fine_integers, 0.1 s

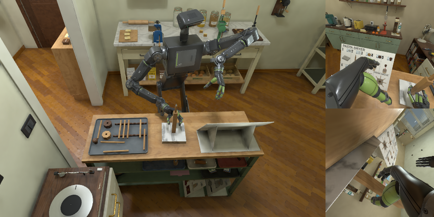R 502 -198 934, 96 -28 5, 28 96 -1, 60, tips 15 9 125, 24 85 126, 5 84 126, -10 41 59, -22 40 54. L 465 54 1141, 21 -62 -76, -95 -31 -1, 96, tips 15 12 123, 21 -106 124, 4 -106 125, -13 -107 122, -28 -104 102. Base. Camera 1326 -527 1999, -67 19 -72, 26 97 2
50206,-19829,93410,2065,15105,-2308,6008,1470,921,12489,2390,8471,12576,494,8387,12595,-1013,4131,5893,-2173,4039,5372,46481,5420,114095,21202,-15421,7871,9600,1501,1198,12309,2111,-10567,12423,398,-10621,12530,-1255,-10690,12154,-2816,-10438,10222,0,0,0

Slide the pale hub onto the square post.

50200,-19820,93450,2065,15097,-2308,7587,1489,87,12439,2379,9155,12538,534,9148,12558,-1011,4021,6397,-2087,3911,5790,46468,5416,114109,21208,-15426,7871,9600,1500,1195,12310,2112,-10562,12425,398,-10616,12531,-1257,-10692,12153,-2816,-10435,10223,-6,-19,-1
